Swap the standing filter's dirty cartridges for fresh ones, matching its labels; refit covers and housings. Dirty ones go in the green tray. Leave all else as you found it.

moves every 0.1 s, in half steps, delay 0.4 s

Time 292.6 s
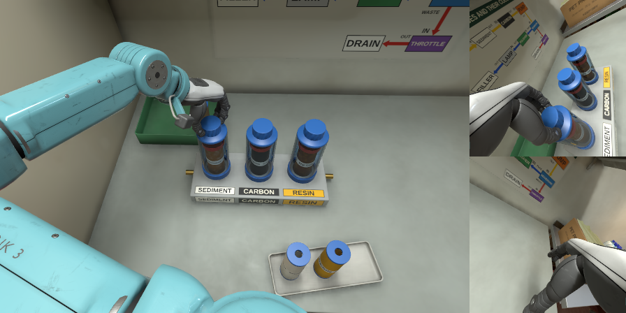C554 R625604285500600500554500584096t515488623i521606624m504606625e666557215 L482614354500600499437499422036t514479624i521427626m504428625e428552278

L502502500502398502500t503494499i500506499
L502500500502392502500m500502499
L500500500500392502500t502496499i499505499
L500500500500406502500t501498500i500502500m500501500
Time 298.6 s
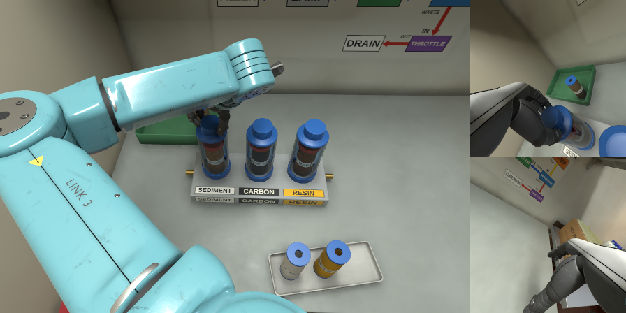C554 R625604285500600500554500584096t515488623i521606624m504606625e666557215 L482614354500600500579500439041t514481624i521425625m503426625e441559297

L500500500500514500500
L500500500500538500500
L500500500500566500500
L500500500500592500500
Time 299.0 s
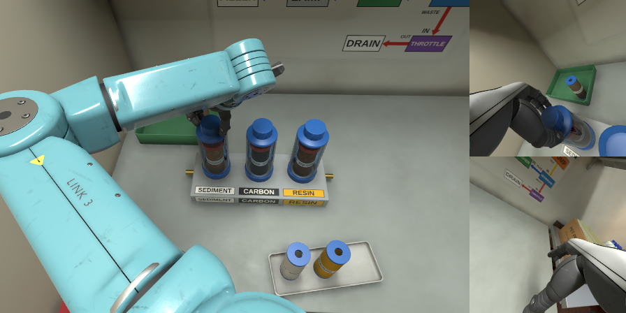C554 R625604285500600500554500584096t515488623i521606624m504606625e666557215 L482614354500600500579500439050t515486624i521421625m504421625e441559298

L500500498500606500500e449476421
L498500498500612498500
L500498500498606498500
L498498502500592498500
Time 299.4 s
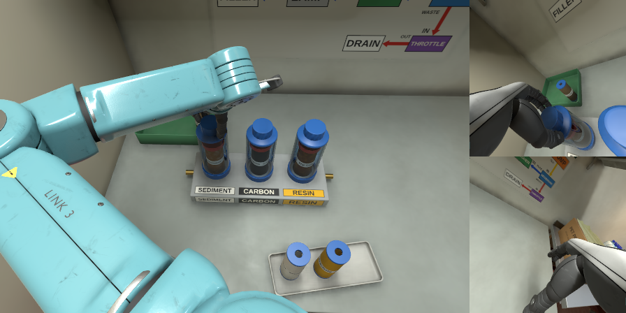C554 R625604285500600500554500584096t515488623i521606624m504606625e666557215 L482614354500600500553500415051t515486624i521421625m504420625e437557292

L500498502502582498500
L498500502502576500500
L498500502500574500500
L500500502500574500500
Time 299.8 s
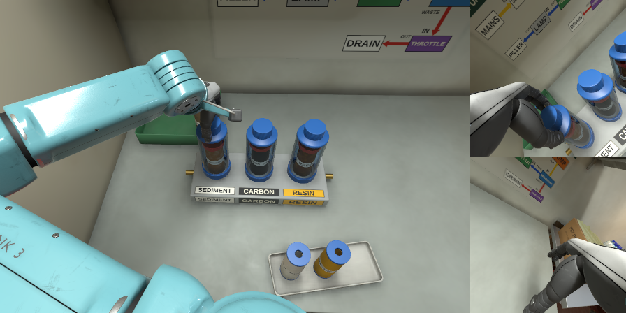C554 R625604285500600500554500584096t515488623i521606624m504606625e666557215 L482614353500600499478499402051t515486624i521421625m504420625e428552278

L502500500500582500500
L502500498500592500500
L502498500500602498500
L502500500500608500500
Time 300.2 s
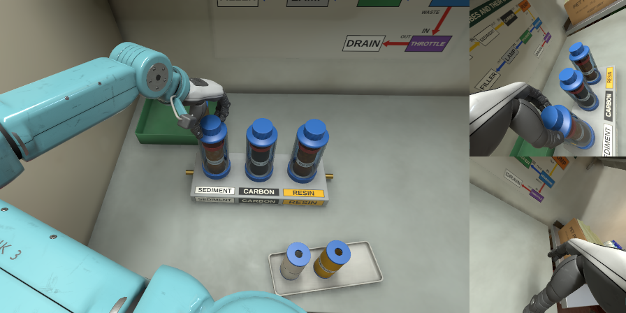C554 R625604285500600500554500584096t515488623i521606624m504606625e666557215 L481614354500600499430499428051t515486624i521421625m504420625e428551277

L502500500500612500500
L500500500500612502500
L500500500500612502500e579514578
L500502498500612502500
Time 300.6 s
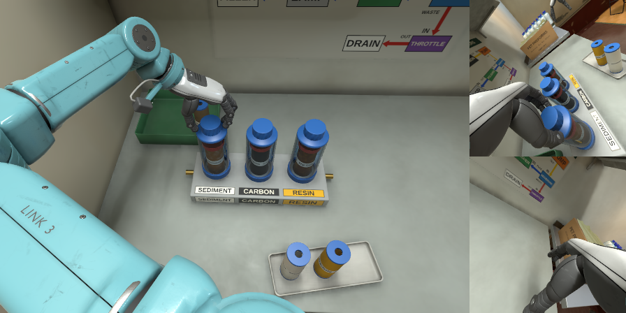C554 R625604285500600500554500584096t515488623i521606624m504606625e666557215 L481614354500600500401500489051t515486624i521421625m504420625e433555287

L500500500500606502500t500494500i500504500m500505500
L500502500500590504500t500489500i500510500m500510500
L500500500500564504500t500495500i500502500m500501500
L498500500500534502500t501484497i500508499m500503499e517492508
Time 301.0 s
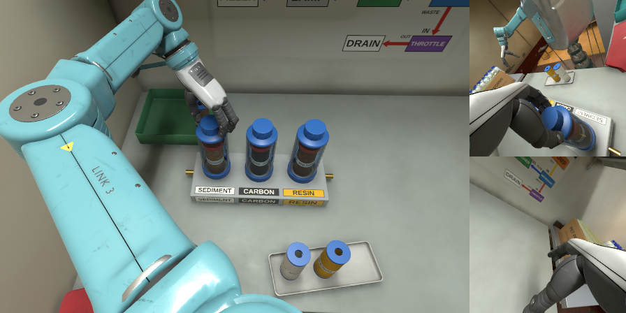C554 R625604285500600500554500584096t515488623i521606624m504606625e666557215 L482614354501600500418501557051t515486624i521421625m504420625e447560304

L500500500502502502500t502468490i499518495m500507497
L500500498502468502500t504455481i499527491m500514495
L500500498500438502500t505458482i499527491
L500498498500412500500t506455480i499530489m501514495
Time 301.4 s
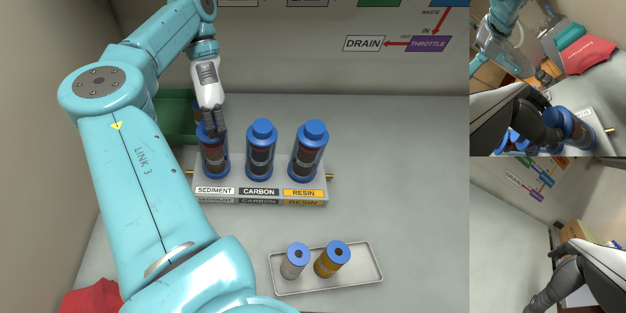C554 R625604285500600500554500584096t515488623i521606624m504606625e666557215 L482613354501600499472501596041t516481625i521426625m504426626e459561312

L500498498500398500500i499530490m501514496
L500498496500392500500t505458482i499529490m501513496
L500498498500392500500t505460484i498526492m500512497
L500496498500392500500t506464486i497523493m500511497
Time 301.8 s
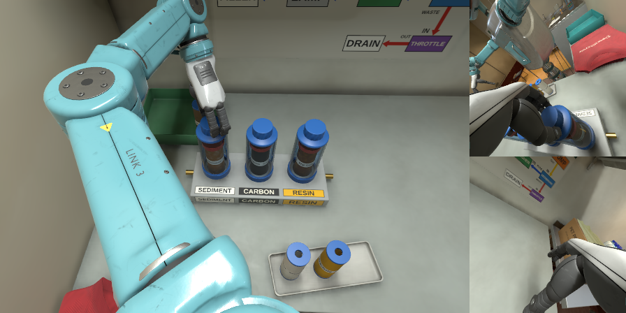C554 R625604285500600500554500584096t515488623i521606624m504606625e666557215 L482614354500600500445500584035t515477624i521427625m504428624e457560311

L502496498500390500500t506467489i497520494m500510497
L502496498500392498500t505470490i499519495m500509497e443484420
L500496498502396498500t504472491i499518495m501508498
L500496500502406498500t504473492i499518496m501507498
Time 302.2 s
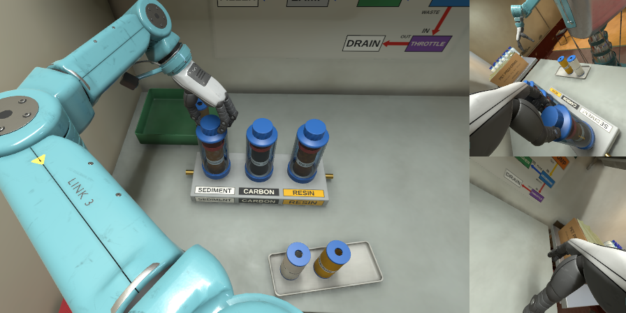C554 R625604285500600500554500584096t515488623i521606624m504606625e666557215 L481613354499600500402499522035t514478624i522428625m504428625e441559298

L502496500500414500500
L502494498500418500500t504471491i500519495m500508498
L502494498500420498500
L502494500500422498500
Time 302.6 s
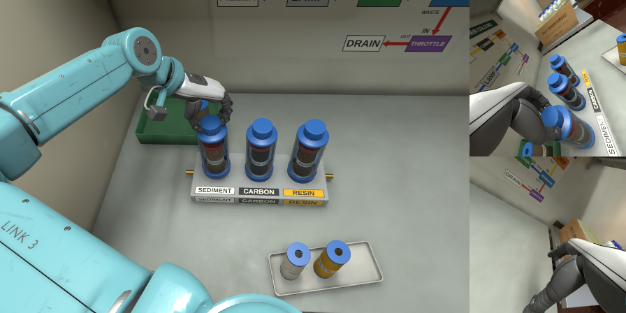C554 R625604285500600500554500584096t515488623i521606624m504606625e666557215 L481613354499600500415499448035t515478624i521427625m504428625e430555282

L500498500500428500500t503470490i499521494m501509497e505506511
L500498502502436500500
L500498502502460500500
hold
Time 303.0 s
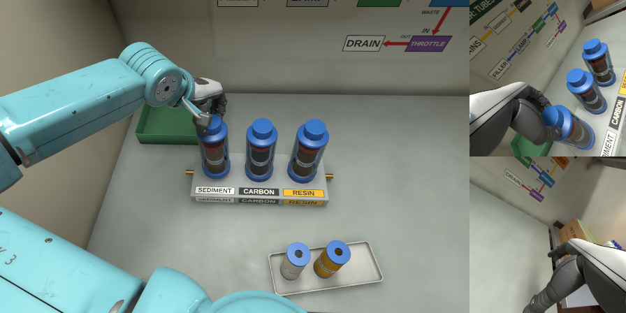C554 R625604285500600500554500584096t515488623i521606624m504606625e666557215 L482613353500600499459499409035t516478624i522427625m504428625e427551276

Lt503469490
hold
hold
L500488500
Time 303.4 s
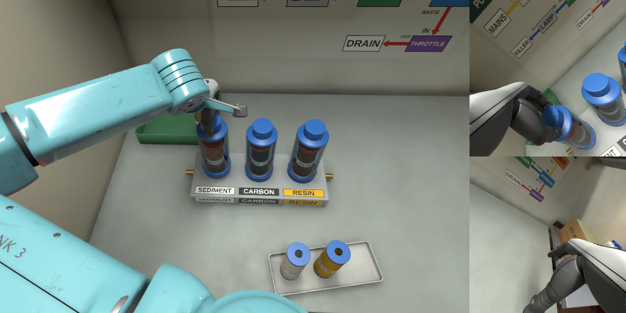C554 R625604285500600500554500584096t515488623i521606624m504606625e666557215 L482612354500600500495500400035t516478624i522427625m504428625e428552278

L500474500
L500450500
L500430500
L500410500
L500400500
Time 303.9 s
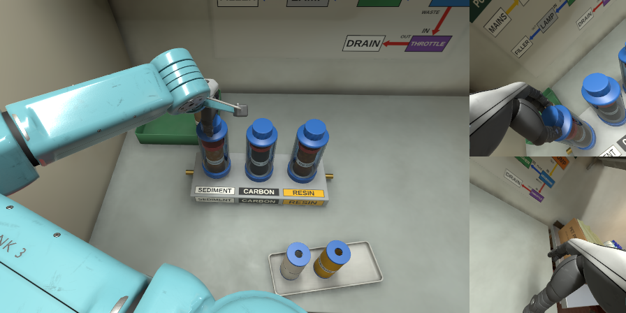C554 R625604285500600500554500584096t515488623i521606624m504606625e666557215 L482612354500600500495500400035t516478624i522427625m504428625e428552278

L500396500
L498402500e509508521
L488420502500502500500
L475442505500504500500
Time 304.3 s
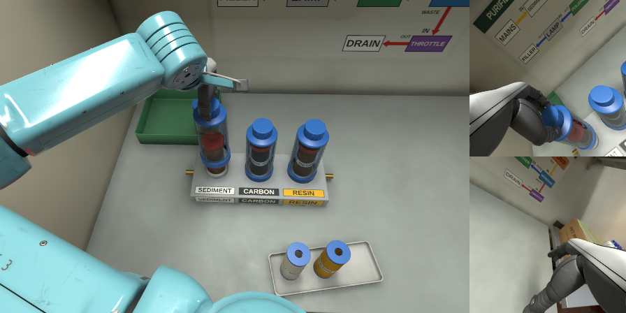C554 R625604285500600500554500584096t515488623i521606624m504606625e666557215 L482598354500600500495500400035t516478624i522427625m504428625e428551277

L450474510500508500500
L428500515500510500500
L413526517500510500500
L411544517500510500500e483504458
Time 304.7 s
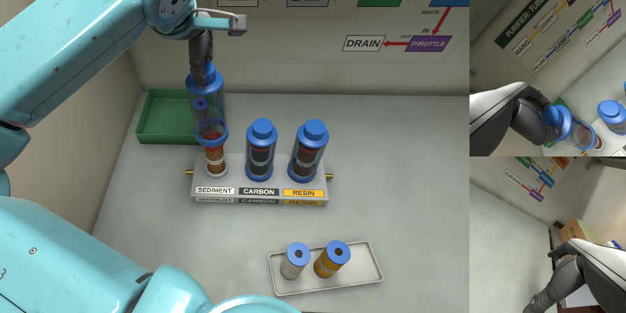C554 R625604285500600500554500584096t515488623i521606624m504606625e666557215 L481578354500600500494500400035t516478624i522427625m504428625e429552280

L415558516500510500500
L423566517500510500500
L432576514500510502500
L444584511500510502500
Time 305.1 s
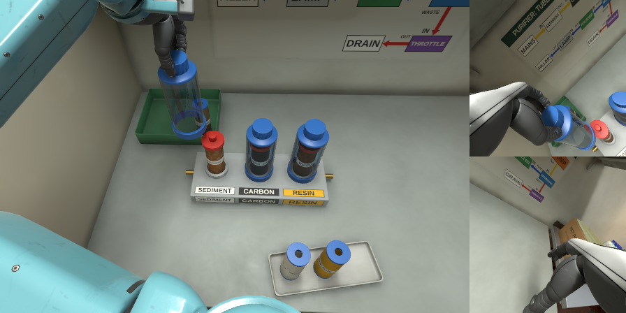C554 R625604285500600500554500584096t515488623i521606624m504606625e666557215 L469575356500600500488500401035t516478624i522427625m504428625e427551274

L459592507502510500500
L471598504502510500500
L482598502500510500500
L492594501500510500500e504516517
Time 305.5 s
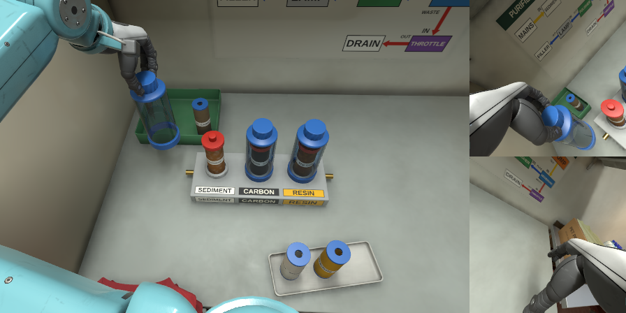C554 R625604285500600500554500584096t515488623i521606624m504606625e666557215 L450591360500600499480500402035t516478624i522427625m504428625e425552268

L498578502500506500500e504516515
L500556500e503512510
L500534500
L500520500
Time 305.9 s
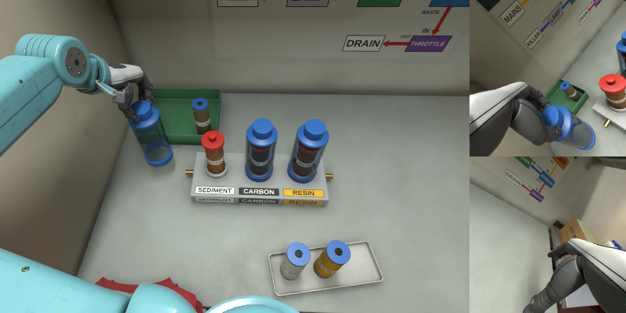C554 R625604285500600500554500584096t515488623i521606624m504606625e666557215 L443611361500600500472500404035t516478624i522427625m504428625e425554268

L500510500500502500500
Lt503476493i498516496m500507498
L500502500500498500500t501492498i499506499m500502499
Lt500501500i500499500m500499500
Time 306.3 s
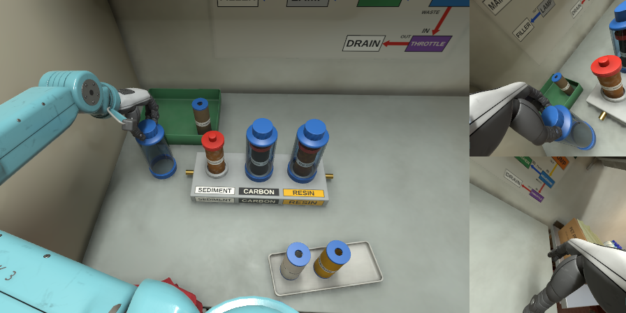C554 R625604285500600500554500584096t515488623i521606624m504606625e666557215 L443624361500600500470500405035t516478624i522427625m504428625e425556271

Li501499500m500498500
Lt500501500i501498500m500498500
Lt500501500i500498500m500497500
Lt500506500i500494500m500495500
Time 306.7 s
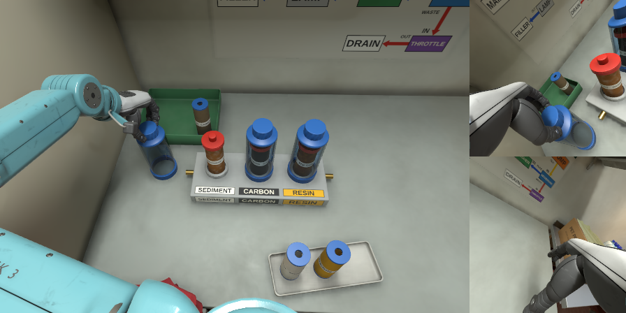C554 R625604285500600500554500584096t515488623i521606624m504606625e666557215 L443626361500600500470500405036t516479624i521427625m504428625e425557271

Lt499509500i499493500m500493500
Lt499506500i499495500m500495500
Lt499501500i499501500m500499500
L500492500t500501500i500499500m500498500
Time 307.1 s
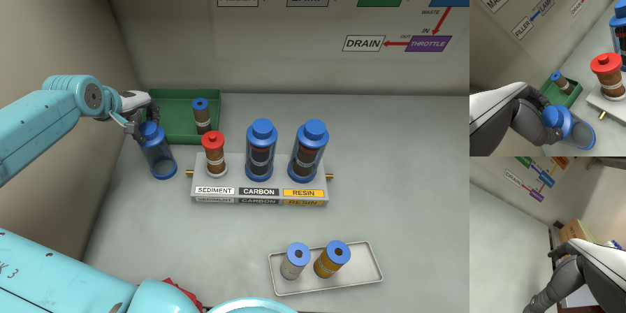C554 R625604285500600500554500584096t515488623i521606624m504606625e666557215 L443626361500600500470500405041t516481624i522424625m504426625e425557271

L500480500i500499500
L502456498500502500500
L504434499500508500500
L521422497500518500500
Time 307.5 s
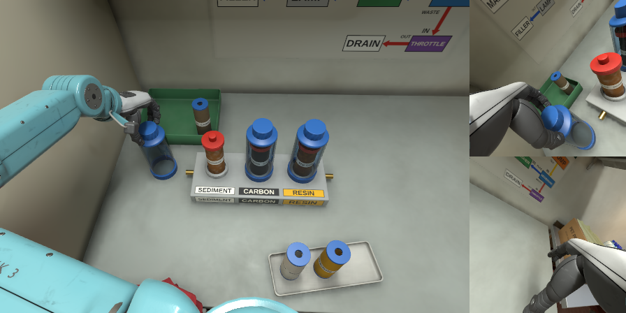C554 R625604285500600500554500584096t515488623i521606624m504606625e666557215 L443626361500600500470500405054t515488624i521419625m504420625e425557271

L543420491500526500500t500501500i500499500m500499501
L568438486500530500500t500507500i500494500m500493501
L589462483500532500500i500493500
L601488480498534500500
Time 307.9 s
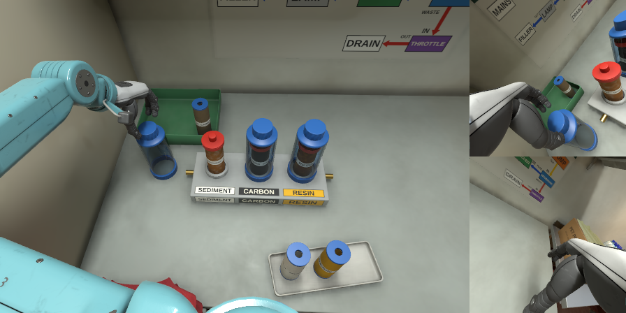C554 R625604285500600500554500584096t515488623i521606624m504606625e666557215 L443617361500600500468500405055t515488624i521418625m504418625e425556269

L603508479498534500500
L595522482500530500500e509508525
L583530484500526500500e509510525
L560528489500522498500
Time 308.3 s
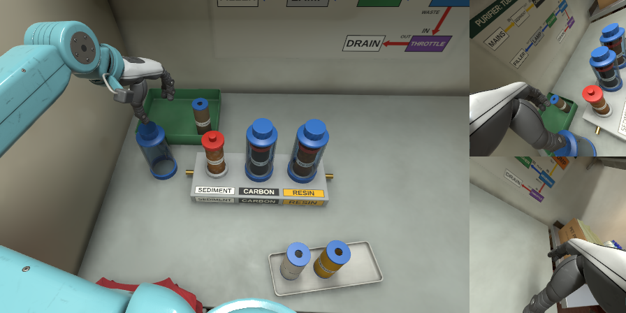C554 R625604285500600500554500584096t515488623i521606624m504606625e666557215 L454605359500600501451500413063t515492624i521414625m504414626e425555270

L535522492500514498500
L515516496
L504506499498502500500
hold
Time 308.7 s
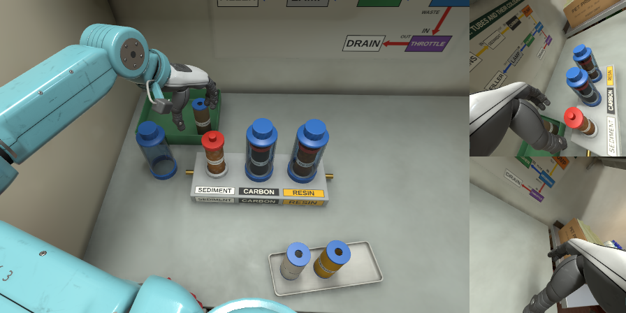C554 R625604285500600500554500584096t515488623i521606624m504606625e666557215 L477608355499600500431500428069t515495624i521411625m504411626e427556275

hold
hold
L500508500
L500520500
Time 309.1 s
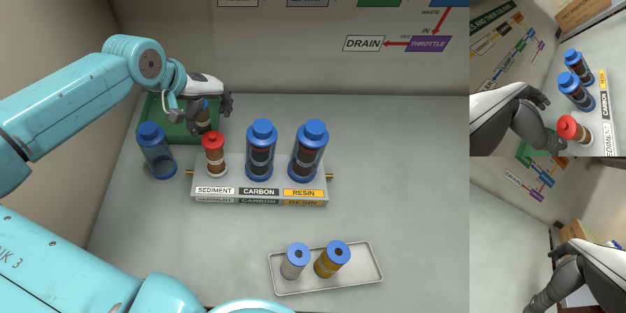C554 R625604285500600500554500584096t515488623i521606624m504606625e666557215 L482611354500600500426500433069t515495624i521411625m504411626e428556277

L500534500
L500544500t500496500i500503500m500503500
L500548500i500502500m500501499
L500548500t500488500i500507500m500504499
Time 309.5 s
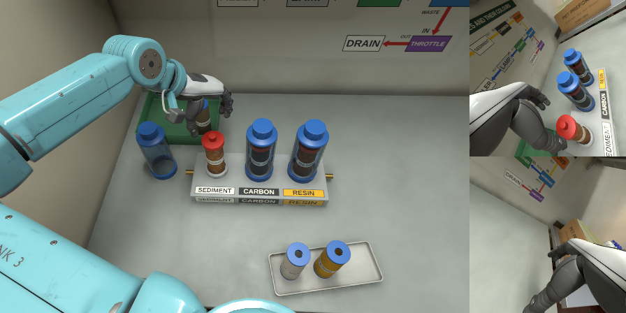C554 R625604285500600500554500584096t515488623i521606624m504606625e666557215 L482612354500600499426500433069t515495624i521411625m504411626e428556277

L500538500t500499500i500501500m500501500
L500524502t500492500i500506500m500504500
L500514500t500499500i500502500m500502500
L500506500t500493500i500508500m500507500
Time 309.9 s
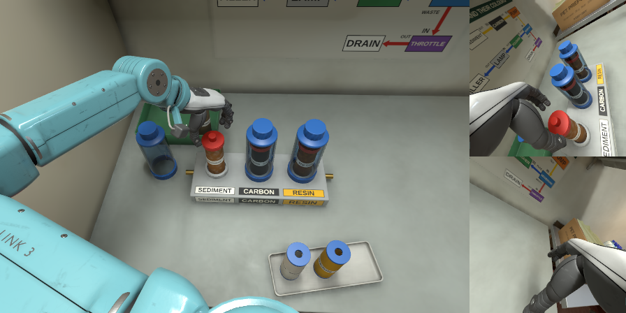C554 R625604285500600500554500584096t515488623i521606624m504606625e666557215 L482621354500600499426500433064t515492624i521413625m504413625e428556279

L500502500t500497500i500510500m500511500
Lt500501500i500501500m500511500
Lt501491499i500504500m500499500
Lt502478496i500509498m500499499
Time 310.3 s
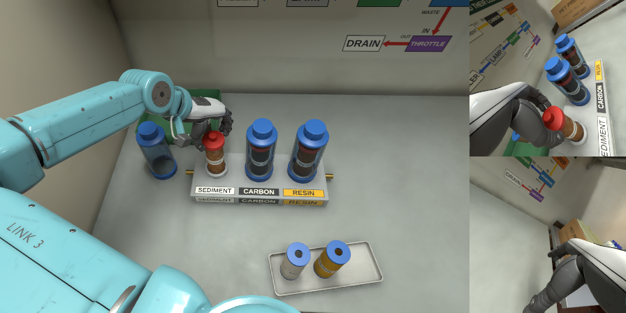C554 R625604285500600500554500584096t515488623i521606624m504606625e666557215 L482626354500600499426500433053t515486624i521418625m504416625e429556280

L500500500t502471493i499515497m500502498
L500494500t501475494i499516497m500506498
L500486500t502475494i499520496m501510498
L500474500
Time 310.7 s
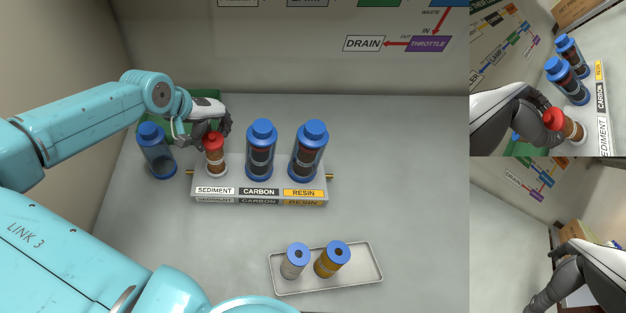C554 R625604285500600500554500584096t515488623i521606624m504606625e666557215 L482626354500600499426500433048t515485624i521422626m504422626e429556280

L500468500
L500472500
L500480500
L500490500
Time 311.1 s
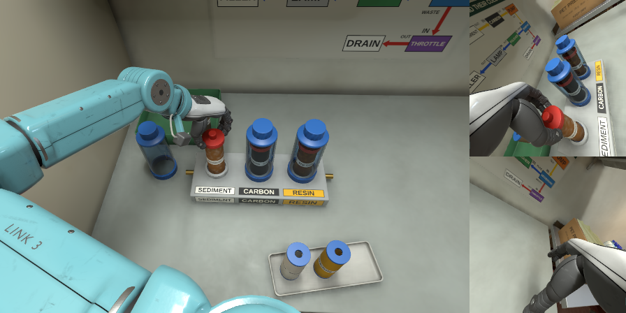C554 R625604285500600500554500584096t515488623i521606624m504606625e666557215 L482624354500600499426500433045t515482624i521421625m504421625e429556280

L500496500
hold
hold
hold
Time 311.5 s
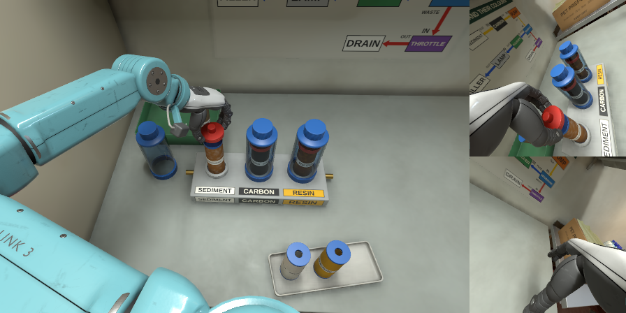C554 R625604285500600500554500584096t515488623i521606624m504606625e666557215 L482619354500600499426500433045t515482624i522422625m504421625e428556279

L499498490500504500500
L499498478500508500500
L495498457502516500500
L494500437500524500500e482504453
L492510418500530500500
L493524410498534500500
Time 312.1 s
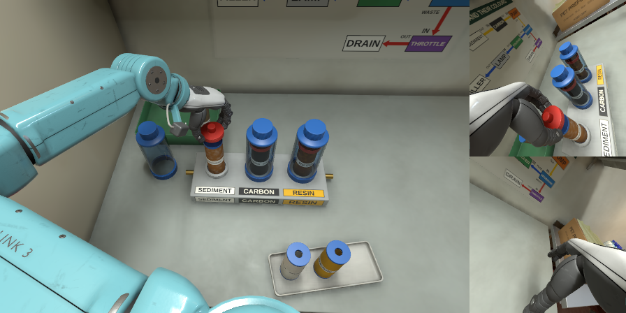C554 R625604285500600500554500584096t515488623i521606624m504606625e666557215 L482619353500600499425500434045t515482624i522422625m504421625e428556278

L493544414498534500500
L493560427498534500500
L493576443500536500500
L495586457500536500500
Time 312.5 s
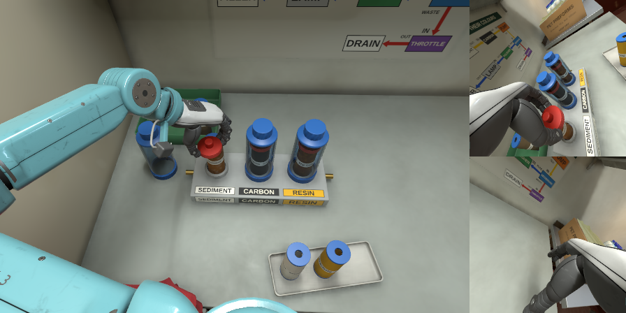C554 R625605285500600500554500584096t515488623i521606624m504606625e666557215 L481619343500600500417500444045t515482624i522422625m504421625e425556269

L498592469500536500500e506526529
L499594480500536500500
L497594490500536500500
L499590494500532500500e532508585
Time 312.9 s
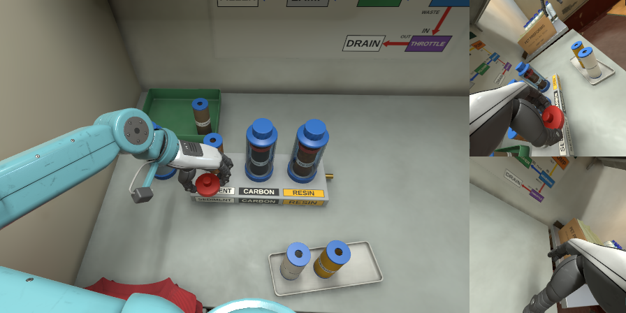C554 R625604285500600500554500584096t515488623i521606624m504606625e666557215 L479631324500600500405500470045t515482624i522422625m504421625e423557263

L500576498500520500500e533498575
L498558498500508502500e529500560
L498536502
L498520500
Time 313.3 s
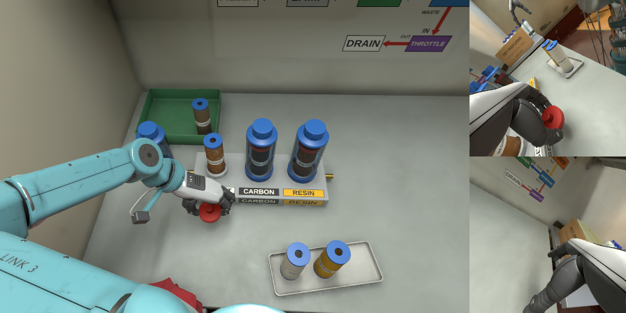C554 R625604285500600500554500584096t515488623i521606624m504606625e666557215 L479651319500600500400500496045t515482624i522422625m504421625e426562272

L500508500
Lt502480496i499515498m500507499
Lt501493499i500505500m500502500
L502502500500498500500t500501500i500499500m500499500
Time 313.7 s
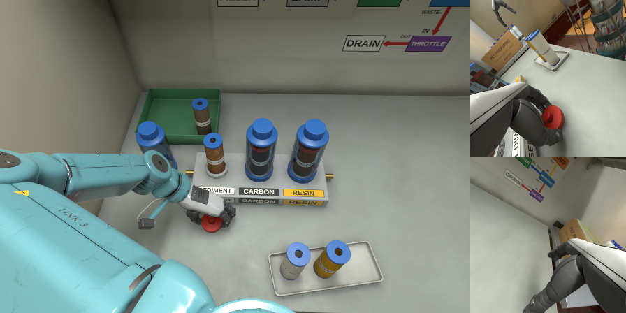C554 R625604285500600500554500584096t515488623i521606624m504606625e666557215 L478664319500600499400500505045t515482624i522422625m504421625e432562285

Lt500501500i500499500m500499500
L500502500t500501500i500498500m500498500
Lt500501500i500497500m500497500
Lt500506500i500494500m500493500
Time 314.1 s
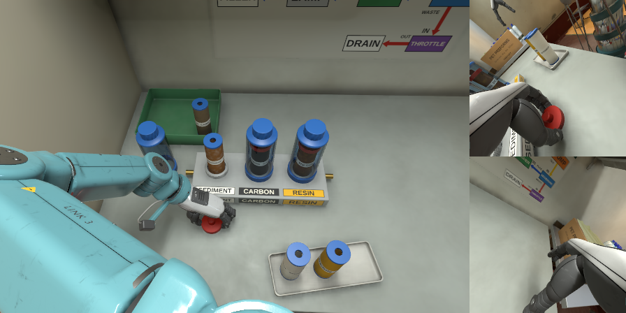C554 R625604285500600500554500584096t515488623i521606624m504606625e666557215 L478665319500600500400500505046t515483624i522421625m504421625e432562286

Lt500509500i499492500m500491500
Lt500510500i499492500m500492500
L500500500m500494500
L500490500t500502500i499495500m500494500
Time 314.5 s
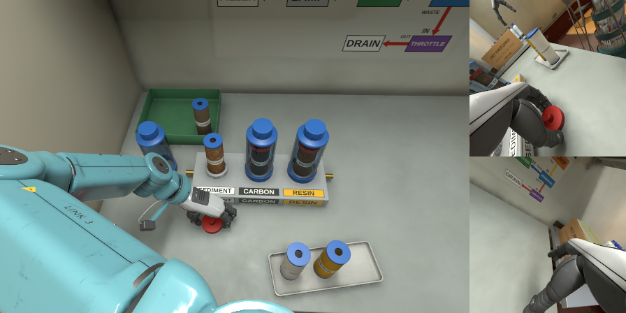C554 R625604285500600500554500584096t515488623i521606624m504606625e666557215 L479665319500600500400500504051t515485624i522419625m504418625e432562286

L500476500t500499500i500499500m500497500
L500454500500498500500i500503500m500502500
L502432502500494500500t500497500i501502500
L500414512500486500500i500505500m500505500
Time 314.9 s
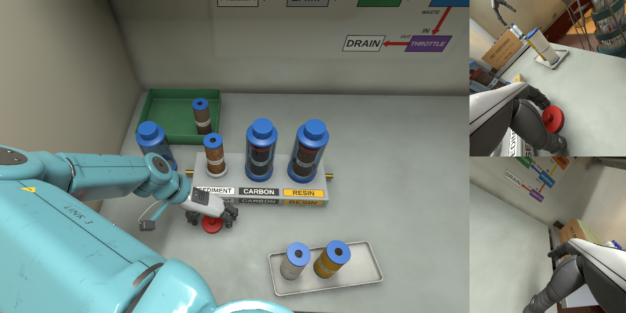C554 R625604285500600500554500584096t515488623i521606624m504606625e666557215 L479665319500600500400500504070t515495624i521410625m504409625e432562286

L501406524500478500500t500499500i500501500m500501500
L503406537500474500500t500493500i500505500m500502500
L506410549500474500500t500499500i500502500m500502500
L507416559500474500500t500496500i500503500
